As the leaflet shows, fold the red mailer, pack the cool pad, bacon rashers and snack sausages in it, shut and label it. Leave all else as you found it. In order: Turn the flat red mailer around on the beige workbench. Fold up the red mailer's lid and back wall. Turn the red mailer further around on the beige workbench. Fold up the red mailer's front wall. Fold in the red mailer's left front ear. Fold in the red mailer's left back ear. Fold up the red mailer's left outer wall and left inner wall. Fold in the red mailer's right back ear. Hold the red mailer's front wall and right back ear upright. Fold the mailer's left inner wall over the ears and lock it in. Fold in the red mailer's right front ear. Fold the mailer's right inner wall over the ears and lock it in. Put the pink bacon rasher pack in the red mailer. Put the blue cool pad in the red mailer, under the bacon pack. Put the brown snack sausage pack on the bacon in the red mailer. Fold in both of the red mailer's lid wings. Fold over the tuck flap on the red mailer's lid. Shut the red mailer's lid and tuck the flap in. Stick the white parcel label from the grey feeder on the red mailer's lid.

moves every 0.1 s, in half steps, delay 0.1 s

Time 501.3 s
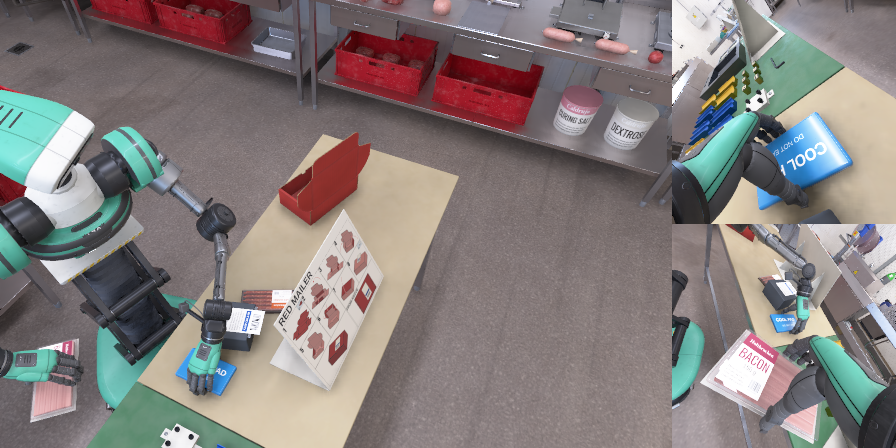C550 R331785365500600500595500530096t515485622i521596626m504596625r487596622l472590609e248786383 L409828383500600499540501592092t515515622i521408625m504406625r487409621l473419609e409786487

Lm500505500l500504500
Rr500497500 Lm500505500l500504500
Lm500505500l500504500
Lm500505500l500504500
Lt500489503i500505500m500503500r500502500l500489500
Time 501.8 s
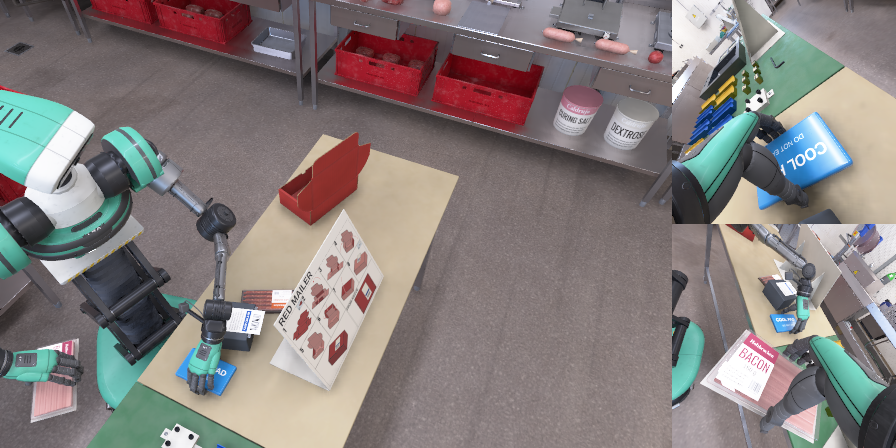C550 R331785365500600500595500530096t515485622i521596626m504596625r487596622l472590609e248786383 L409828383500600500540500592091t515515622i521408625m504410625r488409621l473424609e409786487

Lt500477505i500511501m500505500r500503500
Lt500468504i500515500m500508499r500504500
L501500502t500470504m500510499r500505500
L500486500t500468504i500518499m500514499l500503500
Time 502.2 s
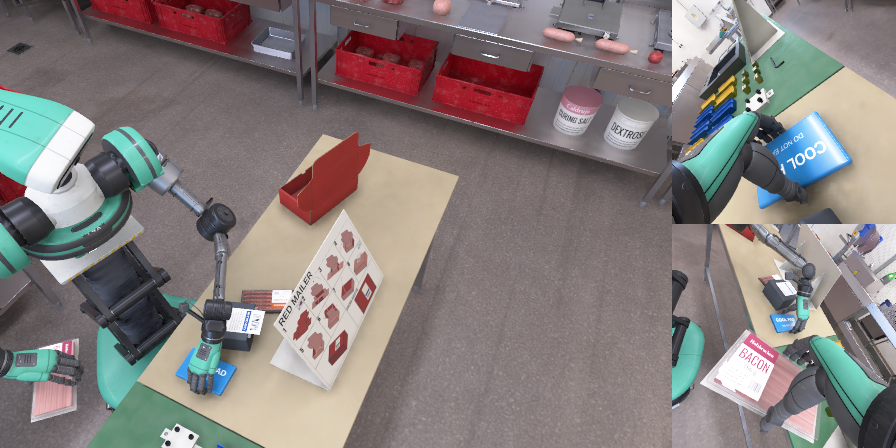C550 R331785365500600500595500530096t515485622i521596626m504596625r487596622l472590609e248785383 L409828383500600500540500592085t516510624i521410626m504409625r488409621l473412609e409786487

L500466500
Rt500529506 L499430498
L500400500r500505500
L501374502e529454489
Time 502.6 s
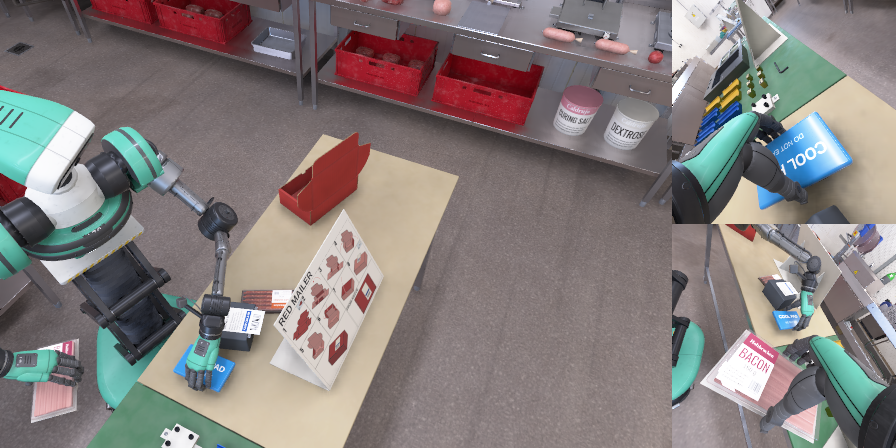C550 R331785365500600500595500530096t515485622i521596626m504596625r487596622l472590609e248786382 L409816383500600500540500592085t516511623i521411626m504411625r487410621l473416609e411783486

L503368512500498500500
L517396550501490502500
L531436594501482502500
L543472624501476502500
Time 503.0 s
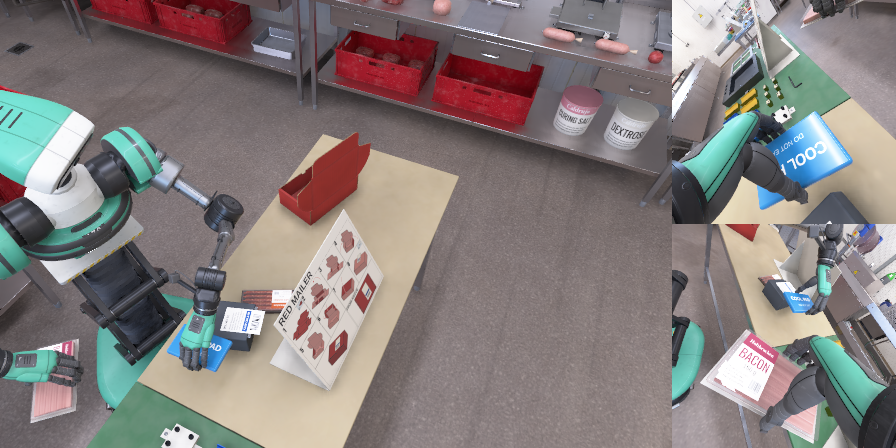C550 R331785364500600500595500530096t515485622i521596626m504596625r487596622l472590609e248785383 L412795393500600500533500594085t516511623i521411626m504411625r487410621l473415609e418777493

L545488635500474500500
L547498638501474502500
L547500638503474501500t498468504m501512499
L546500637503474501500
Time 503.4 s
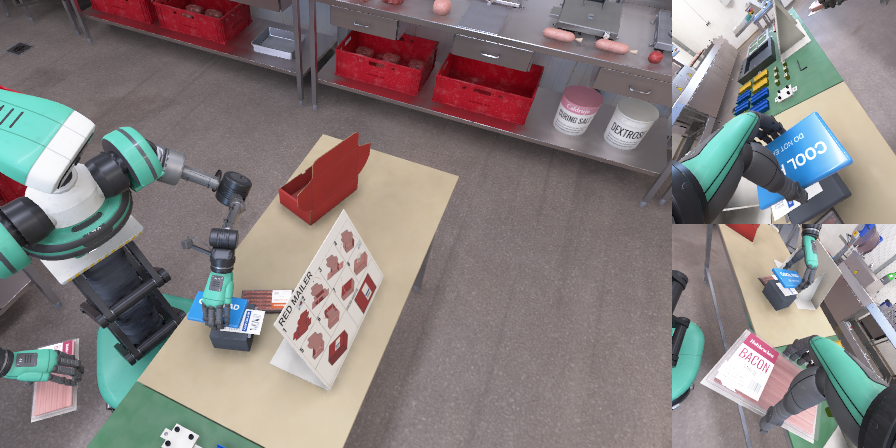C550 R331785365500600500595500530096t515485622i521596626m504596625r487596622l472590609e248786383 L422793420500600499515501599085t516511623i521411626m504411625r487410621l473415609e420777522

L545500635503474501500
L542498623501476502500
L536498607501480502500
L533498595502482499500e471366608
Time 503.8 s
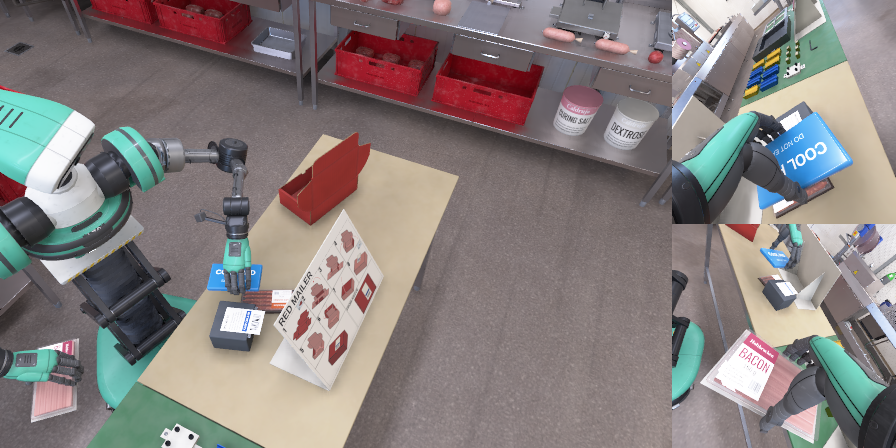C550 R331785365500600500595500530096t515485622i521596626m504596625r487596622l472590609e248786383 L430793445500600499498501600085t515511623i521411626m504411625r487410621l473415609e414763550

L524498572502486499500e480314577
L516498551502492499500e480288532
L519496545502490499500e471330511
L517498546500490500500e467394507
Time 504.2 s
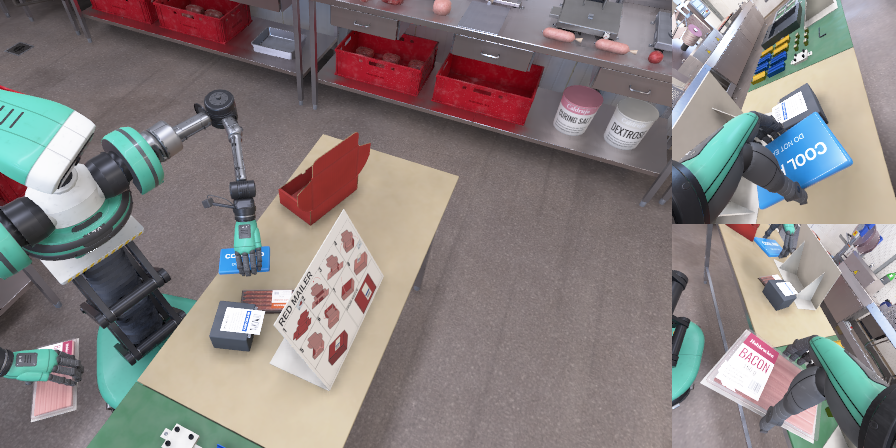C550 R331785365500600500595500530096t515485622i521596626m504596625r487596622l472590609e248786383 L434794458500600500491500600085t515511623i521411626m504411625r487410621l473416609e409726560

Rt501529506 L519496549500490500500e465438512
L526498564501488502500e460450516
L541500592503482501500
L554502620502476499500t500469504i499517499r501505500
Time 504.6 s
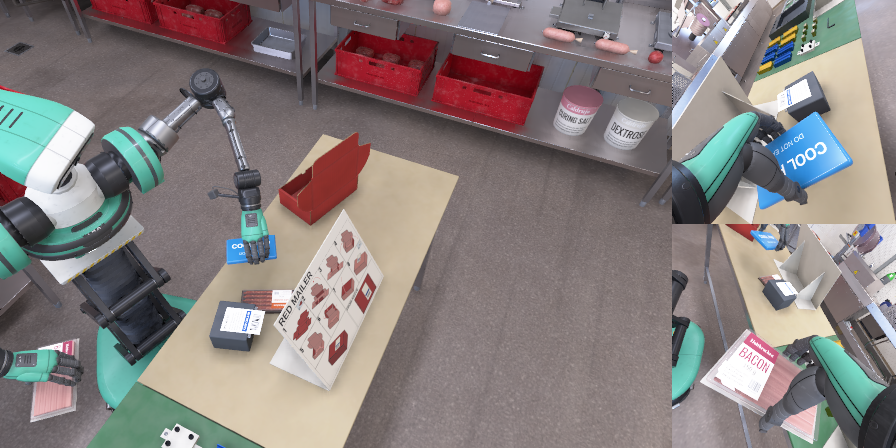C550 R331785365500600500595500530096t516485622i521596626m504596625r487596622l472590609e248786383 L440794471500600500481500598085t515511623i521411626m504411625r487410621l473415609e400714563

L560502633502472499500
L559502635500472500500
L560504633500474500500
L558504631503474501500e461500520
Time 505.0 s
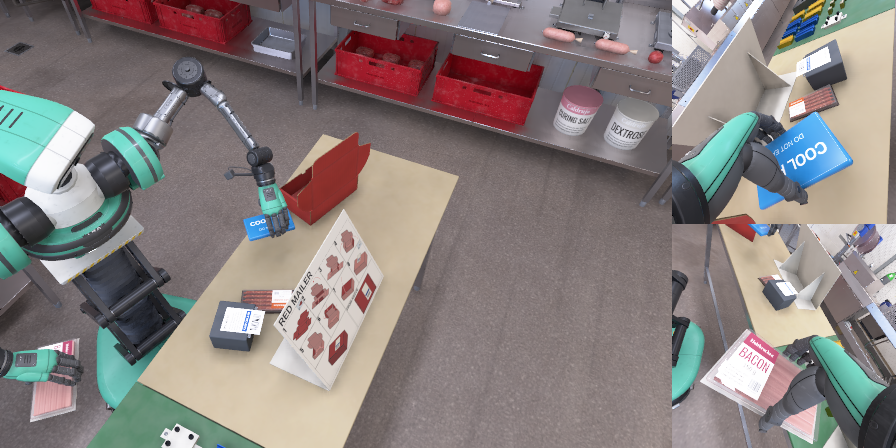C550 R331785365500600500595500530096t516485622i521596626m504596625r487596622l472590609e248786383 L452794498500600499462501593085t516511623i521411625m504411625r488410621l473415609e387712571

L558504631503474501500e471502514
L560502633503474501500e478508514
Rt498529506r501497500 L558502631502474499500e487516513
L558502631502474499500e495516510
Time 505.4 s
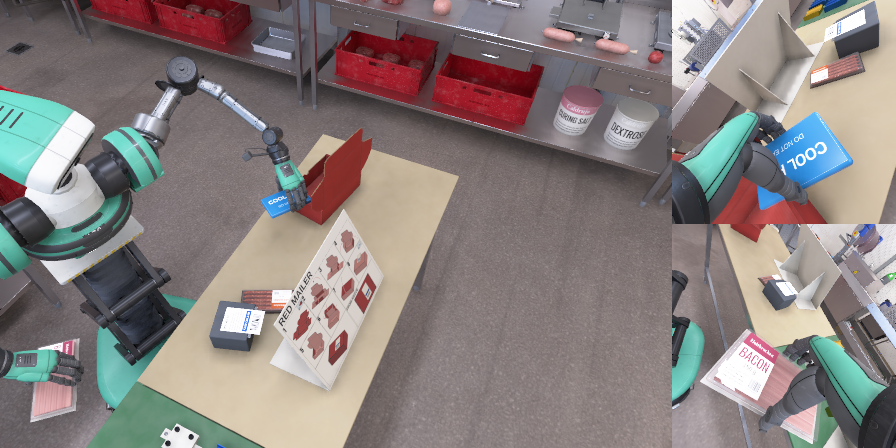C550 R331785365500600500595500530096t516485622i521596626m504596625r487596622l472590609e248786383 L464795525500600500446500584085t516512623i521411625m504411625r488410621l473415609e382714574

L558504631502472499500e503524508
L558504631503472501500e506538510
L557504629501474502500e516540507
L550500610500478500500
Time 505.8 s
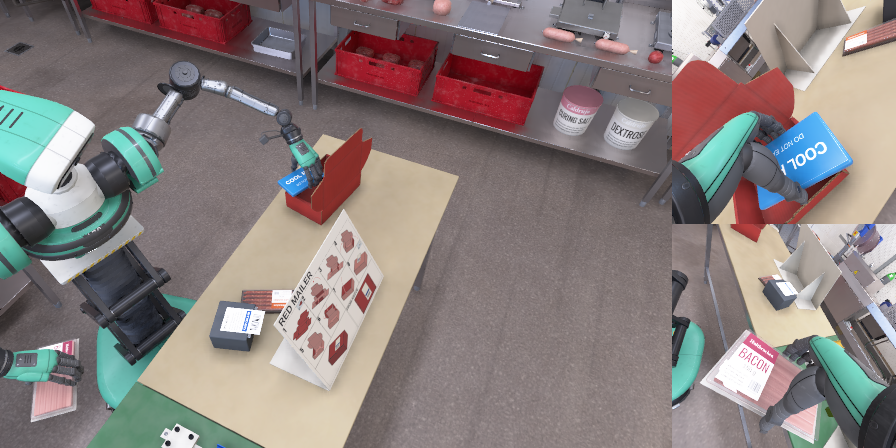C550 R331785365500600500595500530096t516485622i521596626m504596625r488596622l472590609e248786383 L476796552499600500431500572085t516512623i521411625m504411625r488410621l473415609e383721576

L528500563502486499500
L507500519
hold
hold
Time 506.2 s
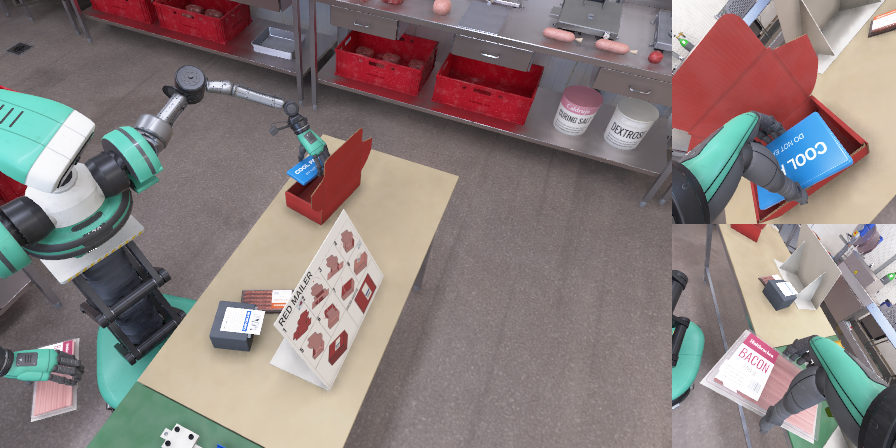C550 R331785365500600500595500530096t516485622i521596626m504596625r488596622l472590609e248785383 L480797560500600500426500568085t516512623i521411625m504411625r488410621l473416609e385723576

hold
L533504489500488500500
L561508481500476500500
L558518476500480500500
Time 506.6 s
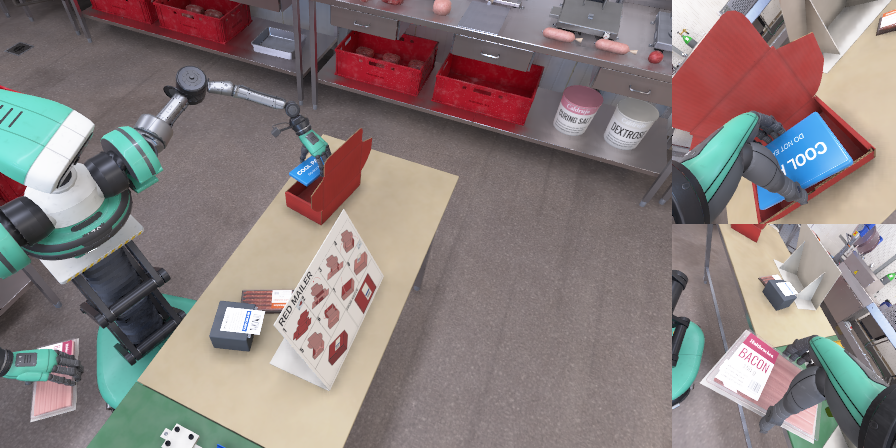C550 R331785365500600500595500530096t516485622i521596626m504596625r488596622l472590609e248785383 L486798558499600500421499562085t516512623i521411625m504411625r488410621l473415609e390724574

L534526483
L514538489
L505548497t499470505
L502558499
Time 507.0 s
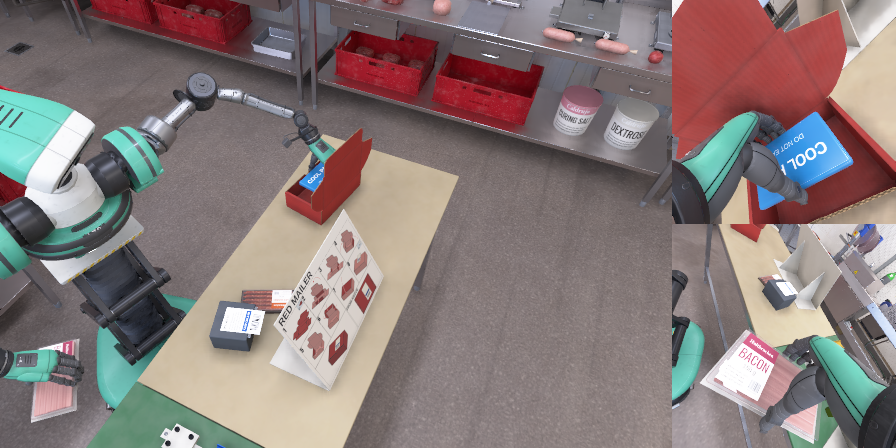C550 R331785365500600500595500530096t516485622i521596626m504596625r488596622l472590609e248785383 L491805555500600501419499559086t516512623i521411625m504411625r488410621l473415609e395728572

L502568499
L500582500
L500586500
L498566501
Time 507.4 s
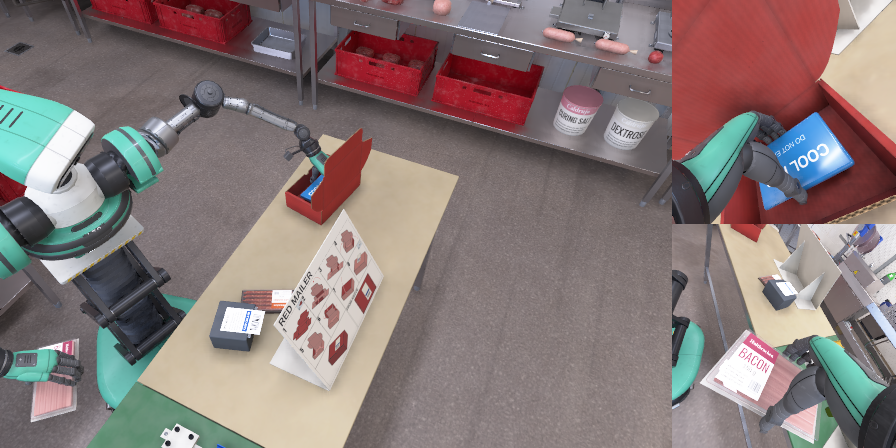C550 R331785365500600500595500530096t516485622i521596626m504596625r488596622l472590609e248785383 L491821555500600500419500559051t515489628i520425625m505420624r488414621l473416609e399734570

L498540501t501482497i500508499m500506499r499504500l500506500
Rt500529506r500496501 L497524502t501484496m500505499
L503502501500500500500r500504500l500505500
Lt501485496i500504499m500505500r500504500l500504500
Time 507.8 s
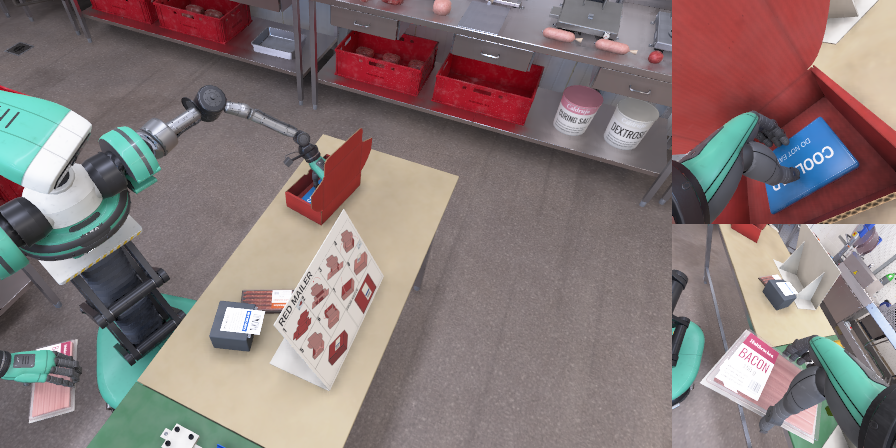C550 R330785364500600500595500530096t516485622i521596626m504596625r488596622l472590609e248785383 L490824555499600501419498558032t515477626i520432624m505427623r488418621l473421609e400735569

Rr500497500 L509502499t502477491i500519496m500520498r500504500l500509500
Lt501483493m500519499r500504500l500513500
Li500514497m500515498r500504500l500516500
Lt500494498i500508499m500508499r500504500l500516500
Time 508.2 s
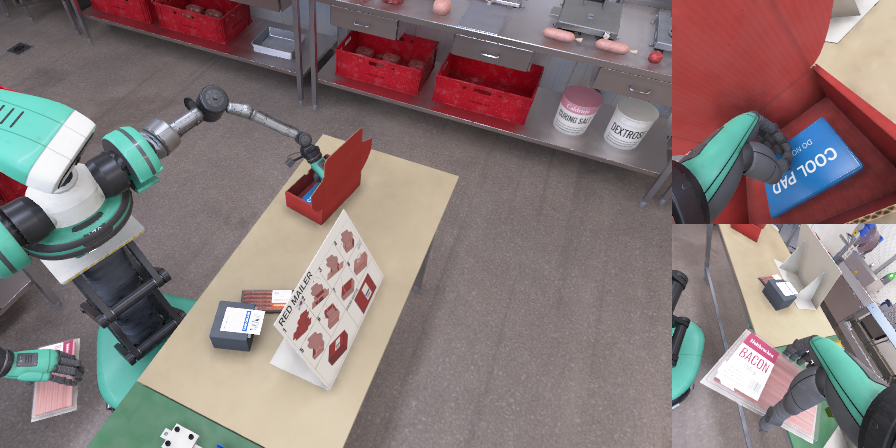C550 R331785365500600500595500530096t516485622i521596626m504596625r488596622l472590609e248785383 L491824555500600500419500558000t517458619i520448621m505446622r488423621l472435610e401736569

Lt500499500i500506499m500505500l500512500
L500502500t499511505i501494503m499497503r500503500l500502499
L496508500t499508505i500497503m499499503r500505500l500503499
L491514501499500498500t499505504m500501503r500505500
